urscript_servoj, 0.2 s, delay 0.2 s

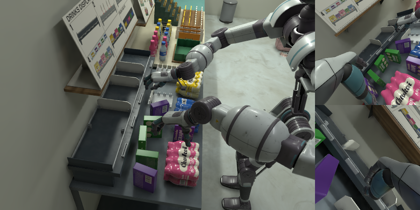R joints 61 39 -74 109 -9 -68 61, 736 -86 165, 49 -21 -85, 86 28 43, 14, tips 21 41 153, 30 75 155, 6 75 154. L joints 59 87 -53 123 70 -48 20, 562 407 308, 0 2 -100, -94 35 0, 119, tips 21 14 152, 30 -130 154, 6 -130 154. Torso joints 535. Base. Camera 562 1095 1089, 8 -74 -67, -99 -15 5
servoj([1.0618, 0.6728, -1.2909, 1.9014, -0.1617, -1.1787, 1.0572]) # right
rq_move(226) # right
set_thumb([0.021, 0.041, 0.153]) # right
set_index([0.030, 0.075, 0.155]) # right
set_middle([0.006, 0.075, 0.154]) # right
servoj([1.0217, 1.5255, -0.9303, 2.1474, 1.2297, -0.8454, 0.3565]) # left
rq_move(0) # left
set_thumb([0.021, 0.014, 0.152]) # left
set_index([0.030, -0.130, 0.154]) # left
set_middle([0.006, -0.130, 0.154]) # left
set_torso([0.535])
set_base([0.000, 0.000, 0.0000])

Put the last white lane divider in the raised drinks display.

servoj([0.9747, 0.6310, -1.2919, 1.8408, -0.3154, -1.2709, 1.1908]) # right
rq_move(225) # right
set_thumb([0.022, 0.041, 0.153]) # right
set_index([0.031, 0.075, 0.154]) # right
servoj([1.0201, 1.5232, -0.9319, 2.1459, 1.2276, -0.8464, 0.3567]) # left
